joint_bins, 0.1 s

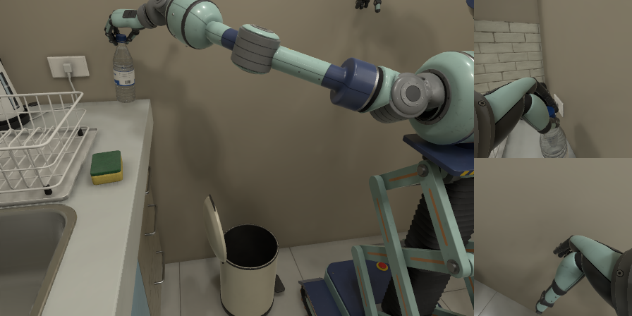R joints 128 2 -77 73 -93 102 -110, 496 85 1217, 0 0 -100, 100 0 0, 96, tips 15 -12 123, 21 106 124, 4 106 125, -13 107 122. L joints -32 111 33 46 63 -42 78, 525 888 1133, 58 31 -75, -2 -92 -40, 11, tips 13 -32 123, 21 -55 123, 3 -61 125, -13 -57 122. Torso joints 276. Camera -562 717 1318, 84 -15 -51, -18 -98 1

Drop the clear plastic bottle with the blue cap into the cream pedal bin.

128 128 128 128 128 128 128 255 128 128 128 128 128 128 128 128 128 128 128 128 141 122 126 149 118 115 135 0 128 130 129 128 127 128 128 126 129 128 128 128 128
